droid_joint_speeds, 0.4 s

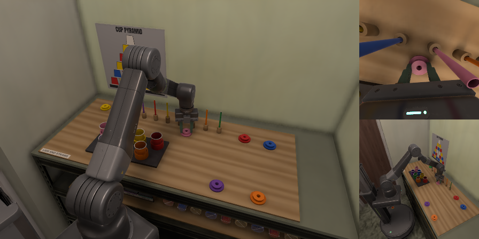R joints -16 59 66 0 55 -21, 667 101 29, 0 0 -100, 60 -80 0, 38. Torso joints 475. Base. Camera -145 -439 826, 65 47 -60, 58 -82 -1

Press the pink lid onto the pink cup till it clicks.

[-0.06, -0.15, 0.05, 0.00, 0.10, 0.08, 0.67, 0.000, 0.000, 0.000, 0.000]
